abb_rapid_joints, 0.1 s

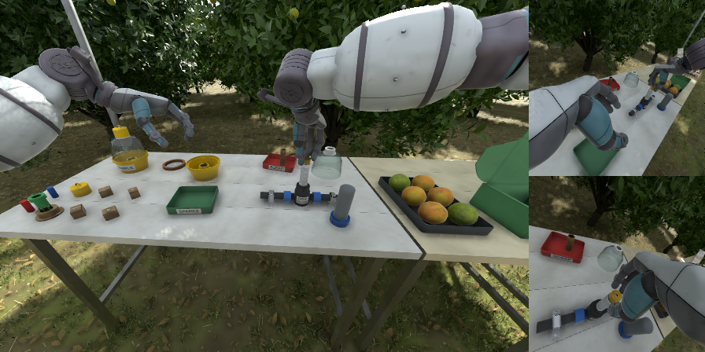R joints 156 34 -110 103 77 -95 108, 796 -148 184, 0 -2 -100, 72 -70 1, 33, tips 21 31 153, 34 85 154, 9 84 155. L joints 113 54 -50 87 117 -78 15, 773 235 259, -37 -57 -74, -84 54 0, 60, tips 21 -18 153, 34 -98 154, 9 -98 154. Torso joints 269. Base. Head -1 30. Camera 271 -2 422, 86 -2 -51, -3 -100 0
T_ROB_R: MoveAbsJ [156.3,34.4,-110.4,103.0,77.3,-94.5,107.7], vmax, fine, tool0;
T_ROB_R: g_MoveTo 33.2;
T_ROB_R: Set_thumb [20.7,31.2,152.9];
T_ROB_R: Set_index [33.9,85.0,154.4];
T_ROB_R: Set_middle [8.6,84.5,154.6];
T_ROB_L: MoveAbsJ [113.3,54.4,-50.4,87.1,116.8,-78.0,15.4], vmax, fine, tool0;
T_ROB_L: g_MoveTo 59.6;
T_ROB_L: Set_thumb [21.4,-18.0,153.0];
T_ROB_L: Set_index [33.6,-98.0,154.3];
T_ROB_L: Set_middle [8.9,-98.1,154.1];
Set_torso [268.8];
Set_base [0.0,0.0,0.0];
Set_head [-1.4,30.4];

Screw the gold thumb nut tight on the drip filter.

T_ROB_R: MoveAbsJ [152.4,42.8,-104.4,107.9,71.7,-81.7,82.6], vmax, fine, tool0;
T_ROB_R: g_MoveTo 33.4;
T_ROB_R: Set_thumb [21.0,31.3,152.9];
T_ROB_R: Set_index [34.2,84.6,154.5];
T_ROB_R: Set_middle [8.5,84.3,154.5];
T_ROB_L: MoveAbsJ [113.2,54.5,-50.3,87.1,116.9,-78.0,15.3], vmax, fine, tool0;
T_ROB_L: g_MoveTo 59.9;
T_ROB_L: Set_thumb [21.5,-17.3,153.0];
T_ROB_L: Set_index [33.5,-98.1,154.3];
Set_base [0.1,-0.1,0.0];
Set_head [-1.3,30.3];
